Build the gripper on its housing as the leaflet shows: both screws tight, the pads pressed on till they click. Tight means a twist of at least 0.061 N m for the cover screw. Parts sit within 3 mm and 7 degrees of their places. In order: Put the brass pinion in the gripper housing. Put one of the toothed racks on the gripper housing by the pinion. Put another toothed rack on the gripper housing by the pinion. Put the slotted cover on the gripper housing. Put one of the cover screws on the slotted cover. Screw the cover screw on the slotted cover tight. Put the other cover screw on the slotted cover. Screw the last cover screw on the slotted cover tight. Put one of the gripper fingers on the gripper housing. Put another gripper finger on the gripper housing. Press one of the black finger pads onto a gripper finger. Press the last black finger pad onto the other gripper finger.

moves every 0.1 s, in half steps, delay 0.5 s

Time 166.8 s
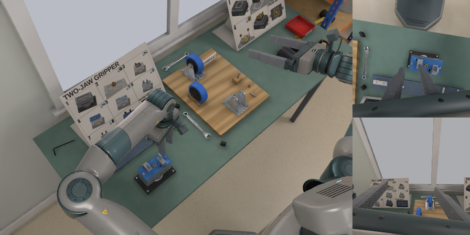C558 R574676429425530558565524572128e688703420 L504761383512599495459500409039e453691312

L510560606509412467500e504570502
Re498502499 L509556610515412469500e503564499
L506554611519410471500e502562496
L507554615522410472500e503560497
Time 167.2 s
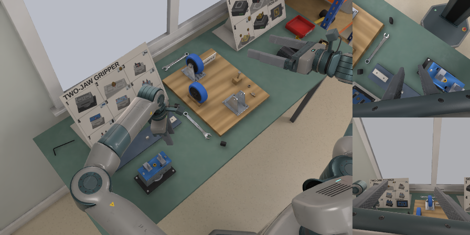C558 R574676429425530558565524572128e688703420 L508771398530595501504499400039e456703318

L505552619524412473500e511558505
L504552623527414477500e520548515
L504550621528418479500
L504542606528430485500
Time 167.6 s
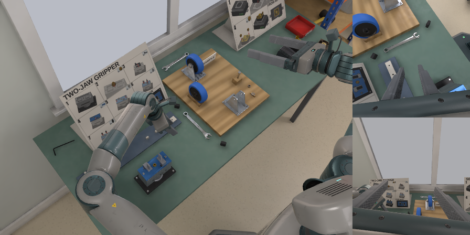C558 R574676429425530558565524572128e688702419 L510781415541589522548500413039e457713318

L505532587524446488500
L505518556518466494500
hold
hold
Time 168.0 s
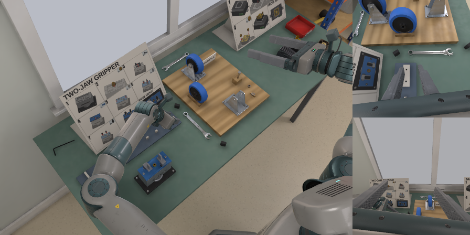C558 R574676429425530558565524572128e688703420 L510789433534580550582499443039e459720320

hold
hold
hold
L505502504500494500500
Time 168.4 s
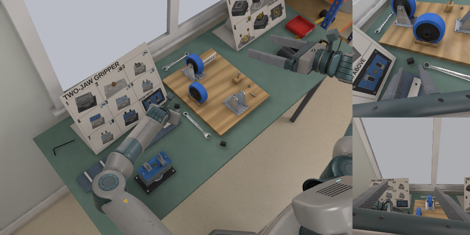C558 R574676429425530558565524572128e688703420 L510794445525573564593500464039e464724324

L508504512500488500500
L512508522501480498500
L516512528500474500500
L516516535502474501500
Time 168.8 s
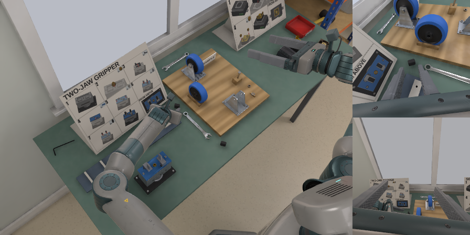C558 R574676429425530558565524572128e688703420 L510794445524572565594500465039e464724324

L516520541502478501500
L512522539
L510520532e542514530
L505512519
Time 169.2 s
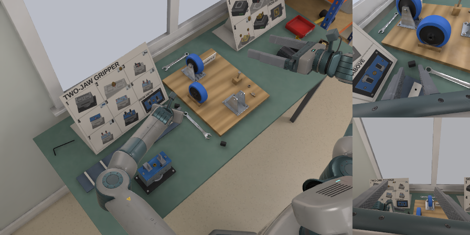C558 R574676429425530558565524572128e688703420 L512795448519572566596500473039e467726327

hold
L501500503
hold
L501498498
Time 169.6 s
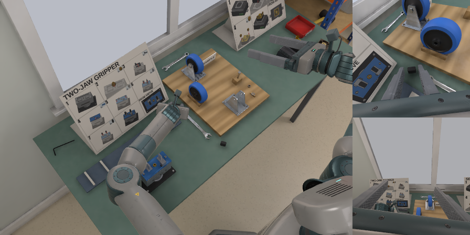C558 R574676429425530558565524572128e688703420 L514799454513572568598500482039e474729332

hold
L499498497500500500462
hold
hold
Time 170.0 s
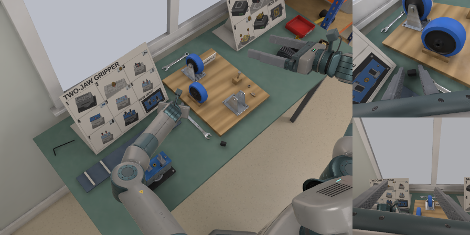C558 R574676429425530558565524572128e688703420 L514800456512572568598500482039e475729333

hold
L502496496
hold
hold
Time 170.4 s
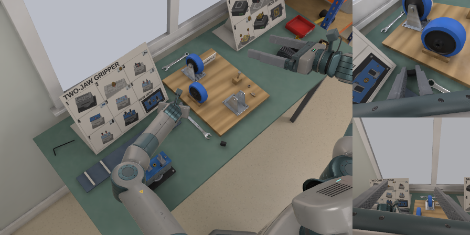C558 R574676429425530558565524572128e688703420 L514800456512572568598500482024e475729333

hold
L499476493500502500500
L496452483500506500500
L492424458501512498500
L487410427501520498500
L479408398499526497500
L477412378499532497500e404434413
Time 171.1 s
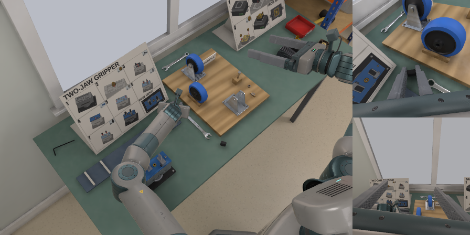C558 R574676429425530558565524572128e688703420 L514800456512572568598500482024e475729333

L475420366497534497500
L475428360497536497500
L475436356497538497500
L473438355499538497500
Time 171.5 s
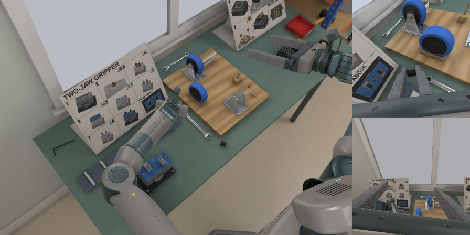C558 R574676429424530558565524572128e688703420 L513788448518572568597500475024e465721326

L472442352499538497500
L472442352497538497500
L473442350497538497500
L473446350497538497500
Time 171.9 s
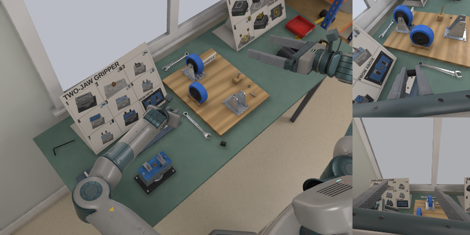C558 R574676429424530558565524572128e688702419 L509776428530572563591499458024e451712310

L473448350499536497500
L473454355499532497500
L476468373499526497500e475500399
L481482399499518497500
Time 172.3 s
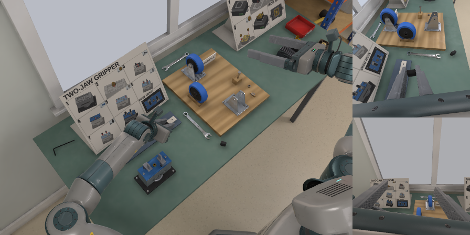C558 R573676429424530558565524572128e689702419 L504768406542572555581498442024e441709292

L488492435498512499500
hold
L498498484498504499500
hold
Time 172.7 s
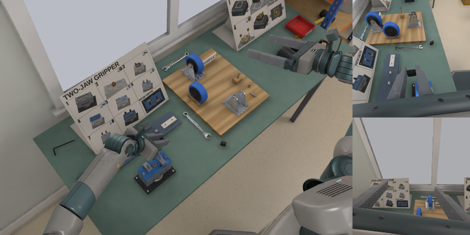C558 R574676429424530558565524572128e689702419 L500761384551572547570497429024e435709273

hold
hold
hold
L501502498
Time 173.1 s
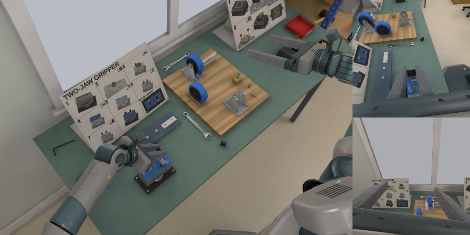C558 R573676429425530558565524572128e688703419 L498760376554572544567496426024e433709267

L501504498
L501508498
L502510496
L502512496
L502514496
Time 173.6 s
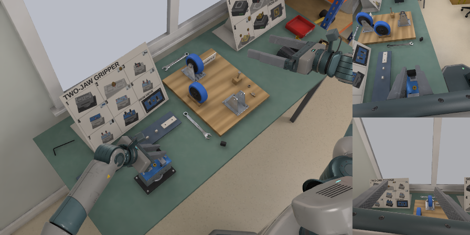C558 R573676429425530558565524572128e688703419 L498760376554572544566495425024e433709266

L499514497
L499514497
L501514498
L502514496
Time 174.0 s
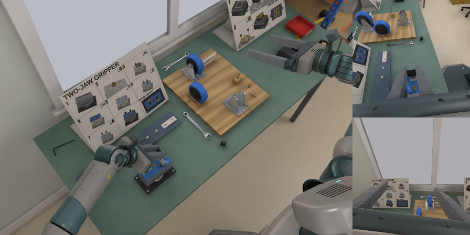C558 R574676429425530558565524572128e688703419 L499762376554572544566495425024e434710267

L502514496
L502514496
L502514496
L501512498
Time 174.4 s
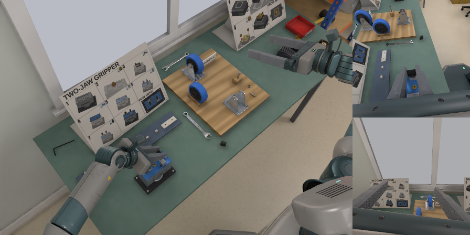C558 R574676429425530558565524572128e688703419 L498764376554572544566495425024e434712267

hold
hold
L499504497
hold
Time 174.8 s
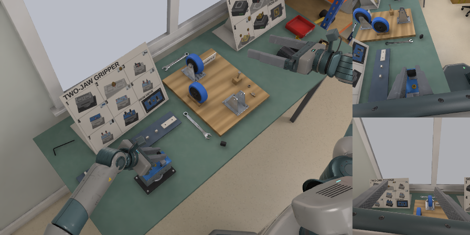C558 R574676429425530558565524572128e688703419 L499767376554572544566495425024e434713266

hold
L501498498500500500500
hold
hold
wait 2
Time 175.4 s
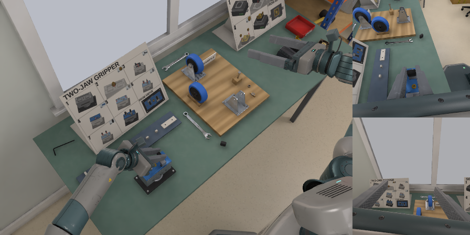C558 R574676429425530558565524572128e688703419 L499767376555571544566495425024e434714266

hold
hold
hold
L499498497500500500514
L499498497500500500508
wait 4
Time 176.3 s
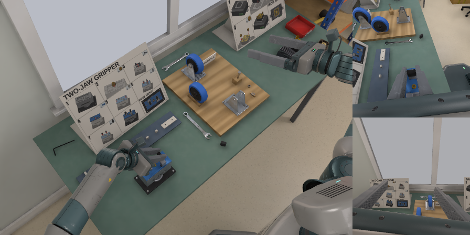C558 R573676429425530558565524572128e688703419 L499767376555572544566495425024e434713267

L503478499501498503500
L511460505
L541466528501490503500
L574490552501484503506
L600522572499476502500
L612544579500472504500
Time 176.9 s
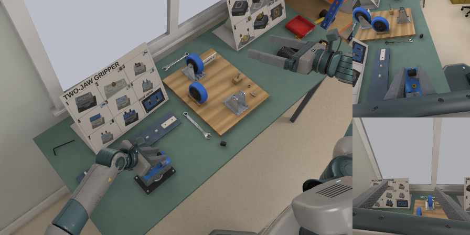C558 R573676429425530558565524572128e688703419 L499767376554572544566495425032e434713266

L619556573500468504500
L624564562500466504500
L629568549501466503500
L631570539501464503500e570584624
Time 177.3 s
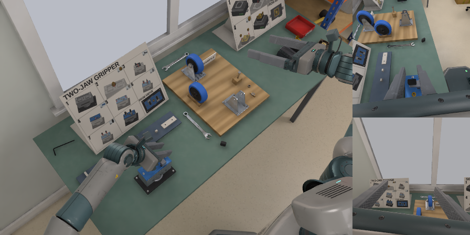C558 R574676429425530558565524572128e688703419 L507764382550573547572496430038e435710275

L635570530501464503500e579600619
L633568523501464503500
L635568514501466503500
L629564508501468503500
